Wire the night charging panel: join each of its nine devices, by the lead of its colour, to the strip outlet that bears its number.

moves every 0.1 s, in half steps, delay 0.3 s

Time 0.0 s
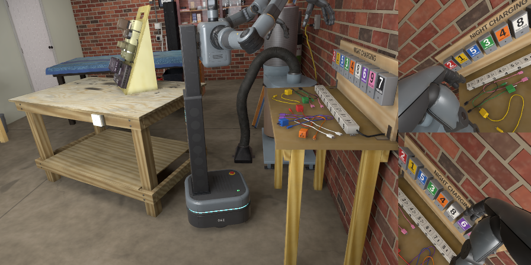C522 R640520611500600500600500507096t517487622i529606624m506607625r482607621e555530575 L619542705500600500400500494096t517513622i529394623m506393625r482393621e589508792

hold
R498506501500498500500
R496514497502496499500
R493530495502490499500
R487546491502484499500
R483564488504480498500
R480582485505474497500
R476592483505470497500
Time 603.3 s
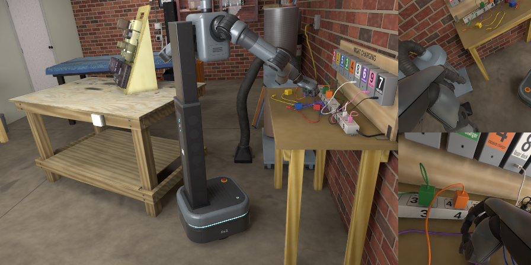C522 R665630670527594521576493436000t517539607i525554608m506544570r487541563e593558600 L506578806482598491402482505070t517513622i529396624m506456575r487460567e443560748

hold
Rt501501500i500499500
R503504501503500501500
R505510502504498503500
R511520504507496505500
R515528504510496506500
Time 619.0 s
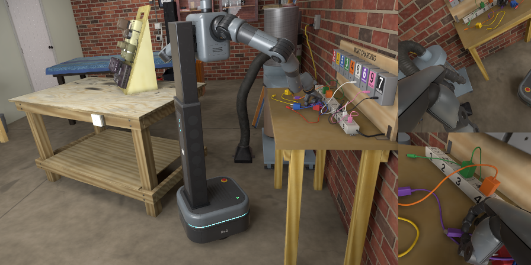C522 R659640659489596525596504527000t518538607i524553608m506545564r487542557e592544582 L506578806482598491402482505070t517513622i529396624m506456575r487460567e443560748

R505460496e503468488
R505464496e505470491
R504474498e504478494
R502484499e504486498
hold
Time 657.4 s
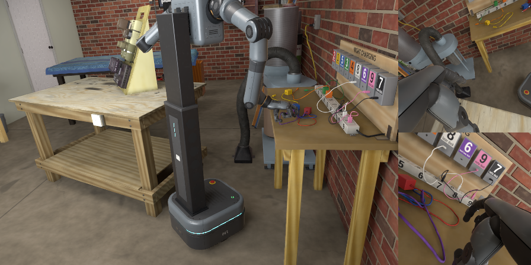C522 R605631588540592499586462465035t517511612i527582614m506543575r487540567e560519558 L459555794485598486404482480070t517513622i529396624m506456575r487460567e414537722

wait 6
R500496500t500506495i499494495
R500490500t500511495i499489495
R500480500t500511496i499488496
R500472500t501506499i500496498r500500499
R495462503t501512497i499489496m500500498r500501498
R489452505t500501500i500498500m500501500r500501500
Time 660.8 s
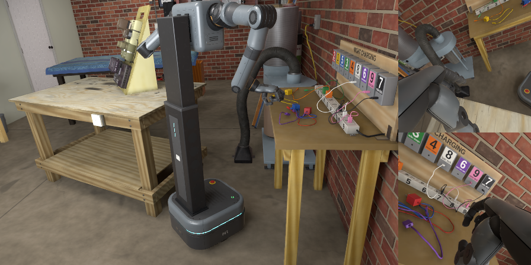C522 R591614596539592499586462466014t517525608i526568609m506544575r487540567e563510555 L459567794485598486404482480070t517513622i529396624m506456575r487460567e414549721

L500500500
hold
hold
B500500501
B500500511
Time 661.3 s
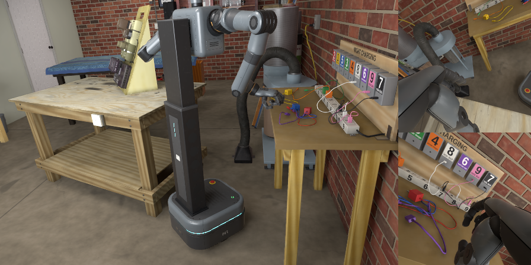C522 R591617596539592499586463466014t517525608i526568609m506544575r487540567e564512555 L459570794485598486404482480070t517513622i529396624m506456575r487460567e413552722

B500500528
R501500502 L498500501 B500500547
L496500500 B500500559
B500500562
R501500502 B500500558
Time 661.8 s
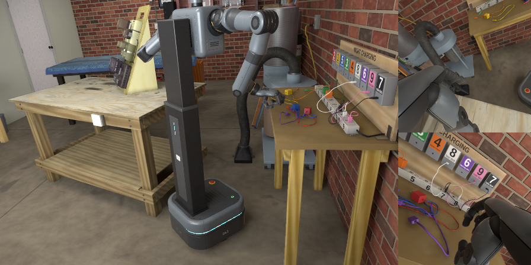C522 R593617599539592500587463468014t517525608i526568609m506544575r487540567e567512557 L455570792485598486404482477070t517513622i529396624m506456575r487460567e412552719

B500500546
B500500529
R499500498 L503500501
R498500496
L503500501
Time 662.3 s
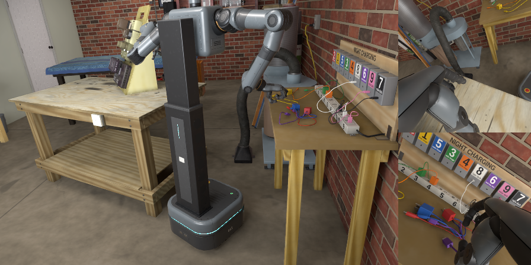C522 R604617625539592509592462489014t517525608i526568609m506544575r487540567e588512578 L426570781489598483412482456070t517513622i529396624m506456575r487460567e400552700

hold
hold
hold
hold
R501500502
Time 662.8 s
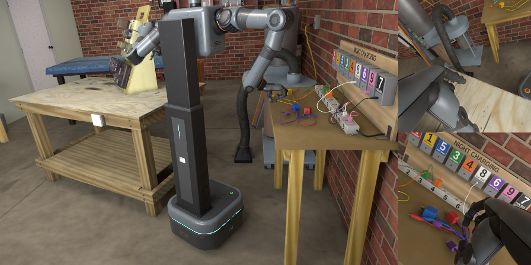C522 R604617625538592509592463489014t517525608i526568609m506544575r487540567e588512578 L426570781489598483412482455070t517513622i529396624m506456575r487460567e400552700

R500502509502500499500
R499504521504500498500
R498504532505502497500
R497504544507504497500e480540487
R499502554509504496500e472552487
R502500559510506493500e471560490
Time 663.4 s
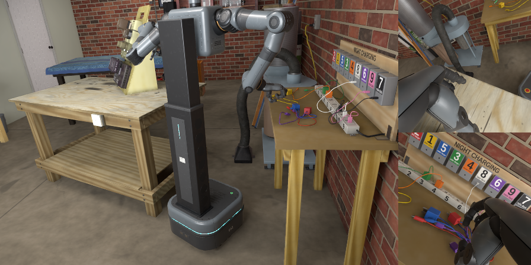C522 R604617628539591510592462488014t517525608i526568609m506544575r487540567e587514577 L426570781489598483412482455070t517513622i529396624m506456575r487460567e400552700

R504498563510510493500e469568495
R506494564510512493500e459574498
R512488561510516493500e449578500
R515484555510520493500e441582506
R518482547508524494500e437582513
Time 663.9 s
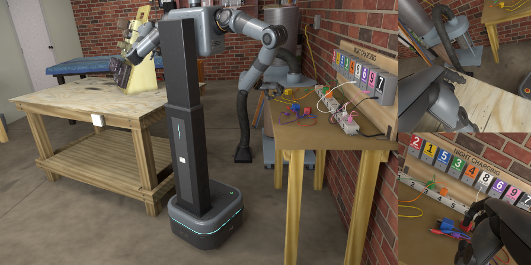C522 R605617643545588515589459478014t517525608i526568609m506544575r487540567e581529575 L425570781489598483412482455070t517513622i529396624m506456575r487460567e400552700

R521480534506528495500e432580520
R521482521505532496500e426578527
R521484507502534499500e424572532
R519488493500536504500e423564537
R514492482497536508500e423556542
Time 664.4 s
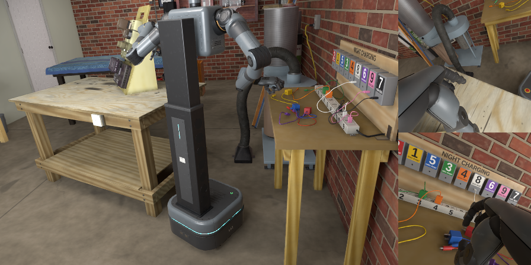C522 R610612655552585510579457456014t517525608i526568609m506544575r487540567e565550577 L425570781489598483412482455070t517513622i529396624m506456575r487460567e400552700

R507498474496536511500e424550546
R501502466497536512500e430542547
R493506463496534515500e434532547
R489510463494530516500e440526547
R485512465496528515500e450520544
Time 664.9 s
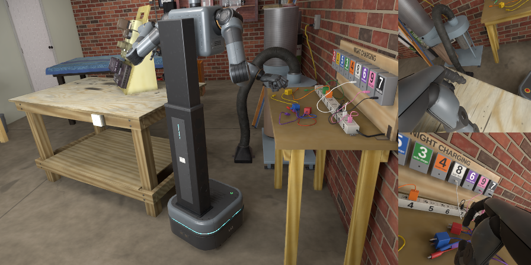C522 R613611650546588492563461433014t517525608i526568609m506544575r487540567e544567587 L425570781489598483412482455070t517513622i529396624m506456575r487460567e400552700

R483512468498524514500e457516539
R483512475498518514500e465510533
R486510480496514511500e475506526
R489506486497510508500e485504519
Re492504511
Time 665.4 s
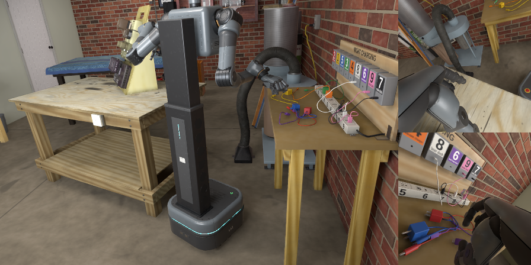C522 R608614640528594479549467419014t517525608i526568609m506544575r487540567e528574599 L426570781489598483412482455070t517513622i529396624m506456575r487460567e400552700

R499500498
hold
R500500500500502500500
hold
R502502499
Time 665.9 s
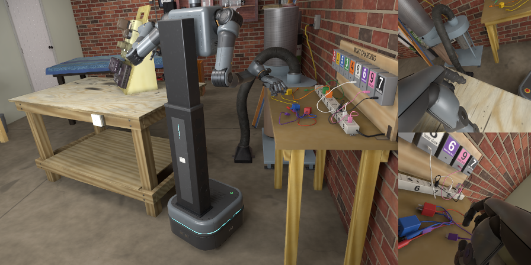C522 R606615638522595476546469417014t517525608i526568609m506544575r487540567e524575603 L425570781489598483412482455070t517513622i529396624m506456575r487460567e400552700

R501506493
R502512486
R504522476499502498500
R504528467496504497500
R504532462497504499500
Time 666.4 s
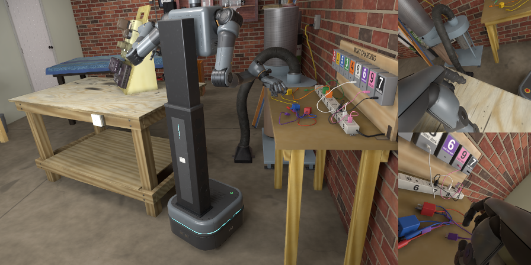C522 R606616636522595476545469416014t517525608i526568609m506544575r487540567e524574603 L426570781489598483412482455070t517513622i529396624m506456575r487460567e400552700

R506534462497504499500
R506536462497504499500
R504534462497504499500
R505534464496504497500
R504532467e506496490
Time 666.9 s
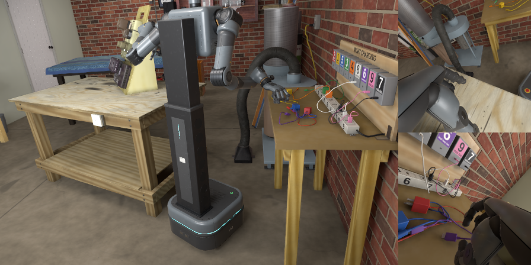C522 R608624627523594473542466416014t517525608i526568609m506544575r487540567e523573601 L425570781489598483412482455070t517513622i529396624m506456575r487460567e400552700

R502528477497502499500e507496492
R502524486500502500500
R502520495
R499516498
R498512501
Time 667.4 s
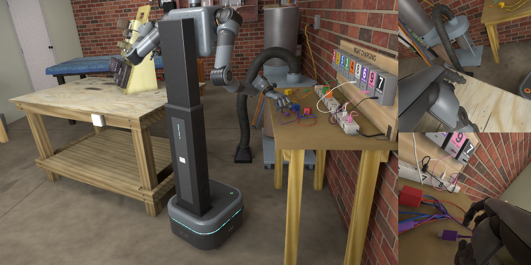C522 R609633619523593470539463415014t517525608i526568609m506544575r487540567e523572598 L426570781489598483412482455070t517513622i529396624m506456575r487460567e400552700

R500508500
hold
R500500500
hold
hold
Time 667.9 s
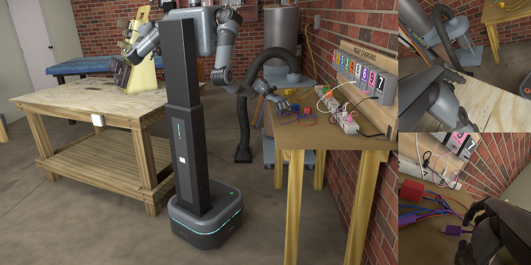C522 R609636619523593471539464415014t517525608i526568609m506544575r487540567e524572599 L425570781489598483412482455070t517513622i529396624m506456575r487460567e400552700

Rt500503500i500497500
Rt500505500i500495500
Ri500495500
Ri500495500
Ri500495500
Rt500501500i500495500
Rt500502500i500495500
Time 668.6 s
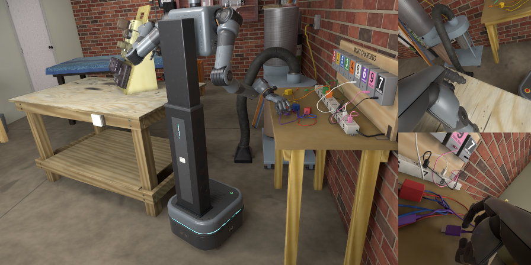C522 R609636619523593471539464415007t517530608i525563609m506544575r487540567e524572599 L425570781489598483412482455070t517513622i529396624m506456575r487460567e400552700

Rt500503500i500495500
Rt500504500i500495500
Rt500504499i500494499
Rt501504498i500495497
Rt501509495i499491494m500500497r500500497
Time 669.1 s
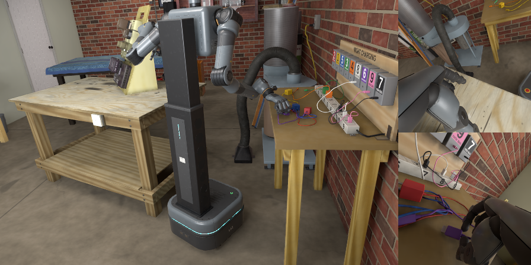C522 R609636619523593471539464415001t517532608i525556610m506544575r487540567e524572599 L425570781489598483412482455070t517513622i529396624m506456575r487460567e400552700

Rt502513494i499489493
Rt501510496i499492496m500500497r500500497
Rm500500497r500500497
Rt501510496i499491495m500500497r500500497
Rm500500497r500500497
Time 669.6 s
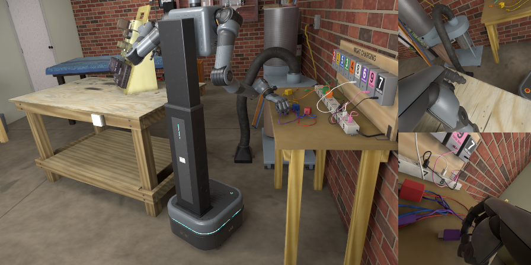C522 R609636619523593471539464415000t517536607i524551608m506544572r487540564e524572599 L425570781489598483412482455070t517513622i529396624m506456575r487460567e400552700

Rt501508497i499493496m500500497r500500497
Rt501508496i499492495m500500497r500501498
Ri499493496
Rt501505498i500495498
Rt501504498i500496498m500500501r500500501
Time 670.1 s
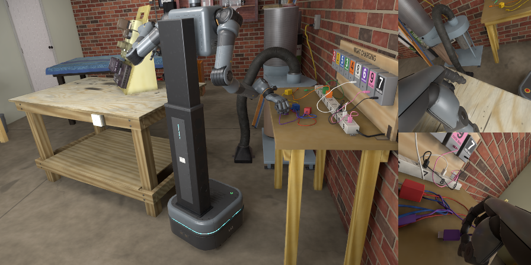C522 R609636619523593471538464415000t517537607i524551608m506544567r487541559e524572599 L425570781489598483412482455070t517513622i529396624m506456575r487460567e400552700

Rm500500503r500500502
hold
Rt501504498r500500502
hold
R500496500m500500499r500500499
R500490500r500500499
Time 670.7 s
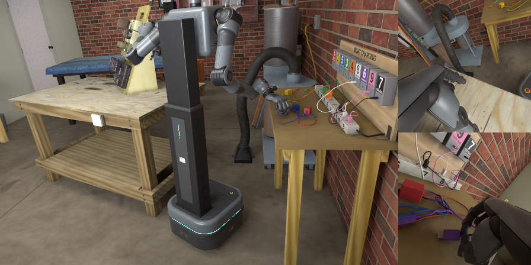C522 R609636619523593471539464415000t517536608i524551609m506544569r487541561e524572599 L425570781489598483412482455070t517513622i529396624m506456575r487460567e400552700

R503482501496500502500
R508474503495498503500
R520466508490494507500
R531458514485492510500
R544456518478488515500
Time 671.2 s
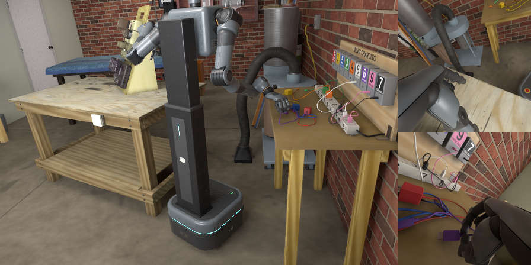C522 R609632619522592469539462416000t517536608i524551609m506544568r487541561e524572599 L425570781489598483412482455070t517513622i529396624m506456575r487460567e400552700

R556456524471486518500
R565456529467486523500e558528545
R571456532465486524500e546532569
R571456532463486525500e551526569
R571456532462486527500m500500501r500500501e559518563
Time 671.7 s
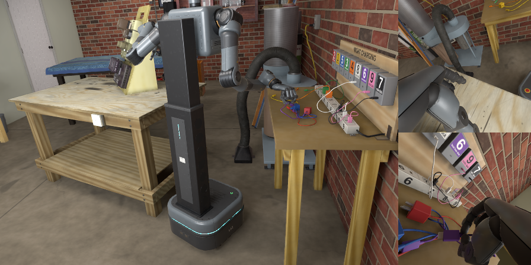C522 R620621623514587454553453429000t517536608i524551609m506544568r487541561e534575601 L425570781489598483412482455070t517513622i529396624m506456575r487460567e400552700

R570460530462488527500e565510557
R572462530464488526500e563506556
R573464522467490525500e556502557
R570470517471492523500m500500501e556496551
R570480511474494519500r500500501
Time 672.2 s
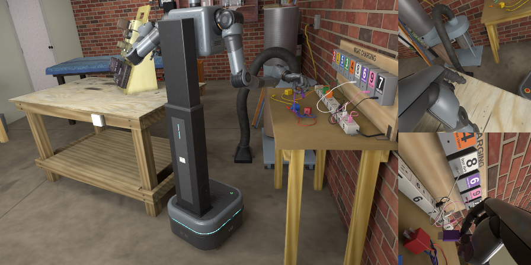C522 R639609631501569427572449453000t517536608i524551609m506544569r487541561e550581619 L425570781489598483412482455070t517513622i529396624m506456575r487460567e400552700

R568486503478496515500
R567490492484496512500
R564496485487498511500
R557498479490498507500
R549498476492498506500
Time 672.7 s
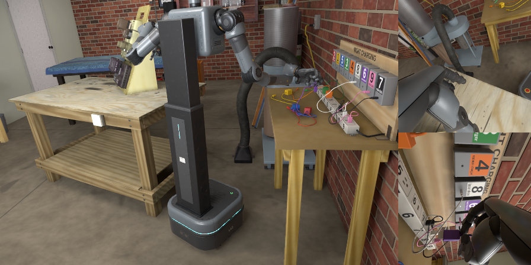C522 R657603634494548413584455469000t517536608i524551609m506544570r487541562e566579631 L425570781489598483412482455070t517513622i529396624m506456575r487460567e400552700

R536498474
R525500470498500501500
R516500474
R509500478500498500500
R504500485
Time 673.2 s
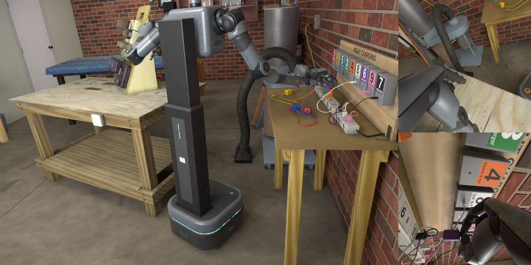C522 R671602627492541409587458473000t517536608i524551609m506544570r487541562e577575633 L426570781489598483412482455070t517513622i529396624m506456575r487460567e400552700

R500500491
R498500496
hold
hold
R497500499
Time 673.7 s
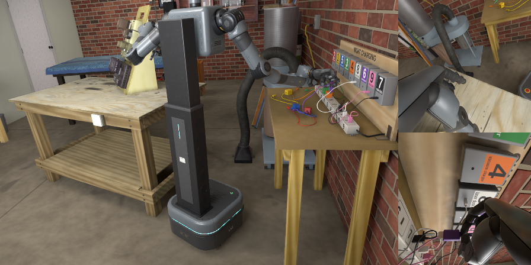C522 R672602623492541409587458474000t517536608i524551609m506544570r487541562e578574631 L426570781489598483412482455070t517513622i529396624m506456575r487460567e400552700

R496500495 B502500500
R491500491 B506500500
R489500487 B509500500
R488502488 B511500500
R486502485 B512500500
R481500480 B513500500
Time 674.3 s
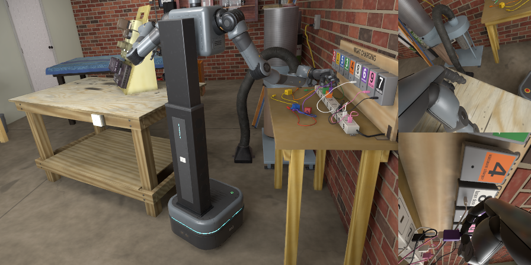C522 R672602622493541409587458474000t517536608i524551609m506544570r487541562e578575630 L426570782489598483412483455070t517513622i529396624m506456575r487460567e401552701

R479500479 B514500499
R479500479 B515500499
R481500480 B514500500
R485500483 B513500500
R486498485 B511500500
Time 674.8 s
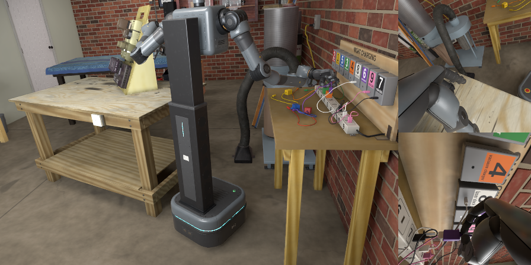C522 R672602622493541409587458474000t517536608i524551609m506544570r487541562e577576630 L431570787489598483412482455070t517513622i529396624m506456575r487460567e405552706

R489498486 B509500500
R490500489 B506500500
hold
hold
hold
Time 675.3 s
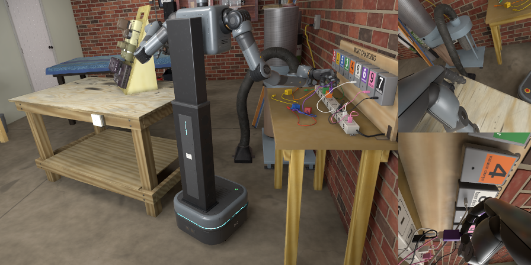C522 R672602623492541409587458474000t517536608i524551609m506544570r487541562e577577630 L436570792489598483412482456070t517513622i529396624m506456575r487460567e410552711

R503506496
R509514496502500499500
R519524493
R524532490504500500500
R526538490504502500500
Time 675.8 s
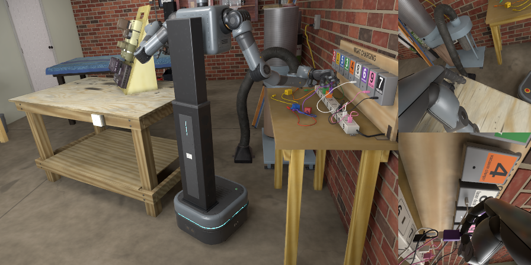C522 R673603622492541409587458474000t517536608i524551609m506544570r487541562e578577630 L436570792489598483412482456070t517513622i529396624m506456575r487460567e410552711

R523540489504502498500
R518538491504500498500
R512532497
R506522499
R502514499
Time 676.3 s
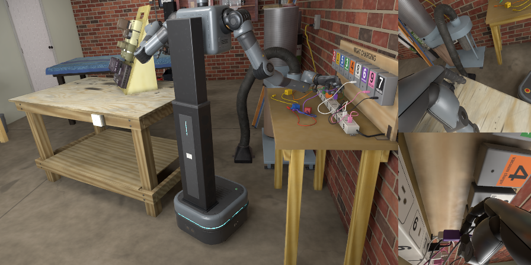C522 R679613619491544410586458471000t517536608i524551609m506544570r487541562e584576635 L436570792489598483412482456070t517513622i529396624m506456575r487460567e410552711

R500508500
hold
hold
hold
R498504501
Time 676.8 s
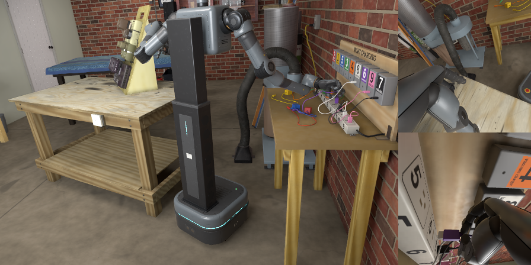C522 R680617619492544411586458471000t517536608i524551609m506544570r487541562e585575637 L436570792489598483412482456070t517513622i529396624m506456575r487460567e410552711

R499508503503500501500
R501510502
R501510502
R502508504
R501506506
R501504506
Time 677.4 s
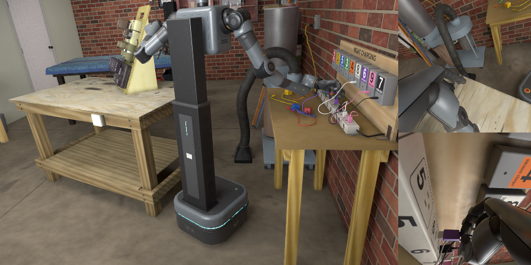C522 R680618620492545411586458471000t517536608i524551609m506544570r487541562e585575637 L436570792489598483412482456070t517513622i529396624m506456575r487460567e410552711

R503504505
hold
Rt502505498i500495497
R500504500
Rt502507497i500494496m500500499r500500499
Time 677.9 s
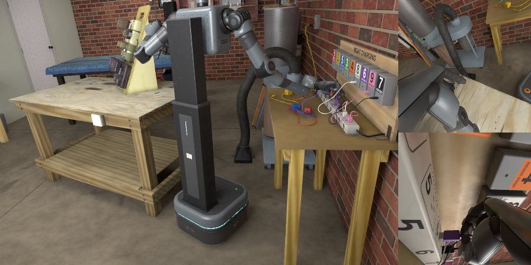C522 R680620621492545411586458471000t516536607i524551609m506544570r487541562e586575639 L436570792489598483412482456070t517513622i529396624m506456575r487460567e410552711

Ri499493496m500500498r500500498
R500508500t502508497
R501510497t502508496i499492495
R499510498t502509496i499491495
Rt503509495i499491494m500500499r500500499
